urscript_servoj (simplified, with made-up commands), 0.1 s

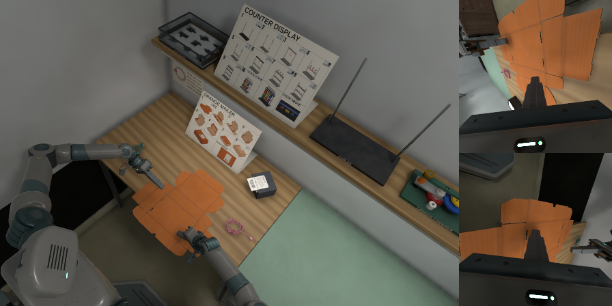R joints 62 40 -97 110 80 -32 63, 486 -2 846, 0 71 -71, 0 71 71, 0. L joints 47 58 -66 96 111 -48 18, 589 233 892, 16 -74 -65, -1 66 -75, 0. Torso joints 789. Base. Camera 145 -397 2308, 49 30 -82, 64 -76 11
right: servoj([1.0748, 0.6928, -1.6941, 1.9140, 1.3891, -0.5625, 1.0909])
right: rq_move(255)
left: servoj([0.8135, 1.0178, -1.1495, 1.6766, 1.9362, -0.8306, 0.3176])
left: rq_move(255)
set_torso([0.789])
set_base([0.000, 0.000, 0.0000])

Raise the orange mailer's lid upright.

right: servoj([1.0533, 0.7030, -1.6980, 1.9439, 1.3356, -0.5576, 1.1305])
left: servoj([0.8457, 0.9335, -1.0843, 1.4424, 2.0087, -0.9128, 0.1803])
set_base([0.000, 0.000, 0.0005])
